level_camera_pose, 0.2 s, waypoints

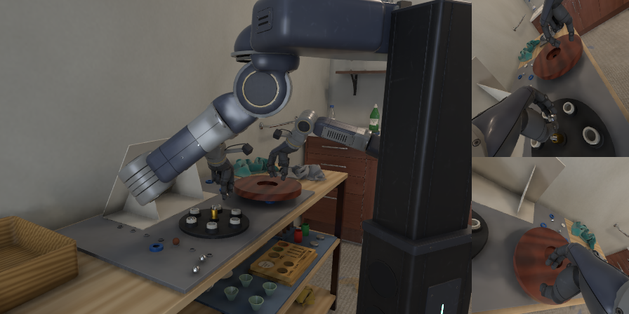R 159 321 1226, -1 100 0, -55 -1 84, 37, tips 15 21 124, 24 73 125, 6 73 125, -10 40 66, -21 39 59. L -29 347 1074, 0 100 -1, -23 -1 -97, 13, tips 14 -32 124, 23 -59 125, 6 -60 125, -10 -42 57, -22 -42 51. Base. Camera 455, 0 20 98, 100 -1 0
R540580557499600500445499584037t500500500i500500500m500500500r500500500l500500500 L493587518500600499477499403013t500500500i500500500m500500500r500500500l500500500 B500500500

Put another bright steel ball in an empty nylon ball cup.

R540580556499600500445499584037t500501500m500501500 L500592523500600500472500404000t501491497i499505498m500503498
